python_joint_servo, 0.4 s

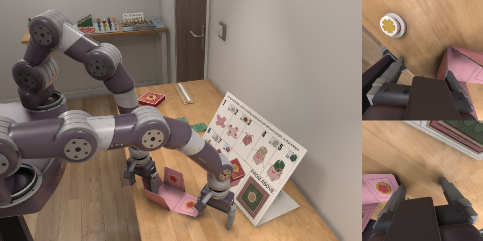R joints -10 94 -10 56 0 41 -40, 573 -98 13, -1 0 -100, 76 -65 -1, 93. L joints -19 33 77 61 1 9 67, 350 91 13, 1 -1 -100, 76 -65 1, 94. Torso joints 827. Base. Camera 357 -742 835, 14 83 -55, 99 -17 -1
right.servo_j([-0.176, 1.645, -0.182, 0.972, 0.001, 0.713, -0.694])
right.gripper.move(0.093)
left.servo_j([-0.325, 0.570, 1.347, 1.057, 0.015, 0.155, 1.177])
left.gripper.move(0.094)
torso.move(0.827)
base.move(0.000, 0.000, 0.000)

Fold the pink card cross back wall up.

right.servo_j([-0.196, 1.514, -0.155, 1.127, 0.002, 0.664, -0.675])
right.gripper.move(0.094)
left.servo_j([-0.326, 0.586, 1.339, 1.048, -0.007, 0.167, 1.201])
